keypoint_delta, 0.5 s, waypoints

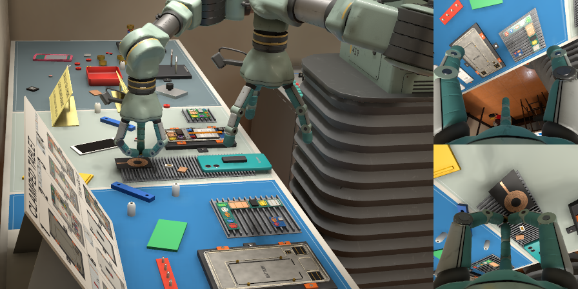R -130 652 1458, 0 100 1, 82 -1 58, 10, tips 0 -13 133, 11 6 133, -11 6 133. L 109 475 1202, 0 100 0, -22 0 97, 142, tips 0 82 147, 71 -41 147, -71 -41 147. Base. Camera 696, 2 39 92, 100 -6 0

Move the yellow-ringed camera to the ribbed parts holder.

R486525465508501502488501495t500512492i486492488m514492488 L500500500 B500500500
